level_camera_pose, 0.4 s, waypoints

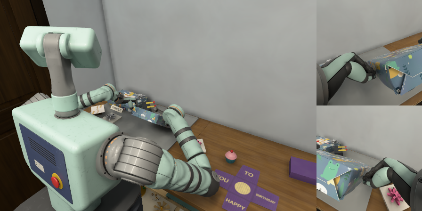R 14 610 873, -43 83 34, 61 -1 80, 0, tips 11 32 104, 18 38 104, 4 40 105. L -142 609 987, 45 83 -32, -59 1 -81, 0, tips 11 -32 104, 18 -38 104, 4 -41 104. Base. Camera 750, -3 50 86, 100 5 0
R503653468457583534561499580000t500500500i500500500m500500500 L465652497545583468441501419000t500500500i500500500m500500500 B500500500

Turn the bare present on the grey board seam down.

R493642454456583534560499580000t501503498i501504501 L457642481545583467441500420000t501497498i502495501
